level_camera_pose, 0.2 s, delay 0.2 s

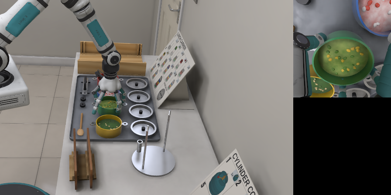R -91 938 1407, 0 100 0, 98 0 -21, 110, tips 0 -60 147, 112 -37 129, 37 54 148, -37 53 148, -111 -36 130. Base. Camera 997, 5 53 85, 100 -9 0
R477734602500600500598500479110t500500500i500500500m500500500r500500500l500500500 B500500500

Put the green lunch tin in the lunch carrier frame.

R481714595500600500599500487095t500521497i501499499m493487500r509487500l498500498
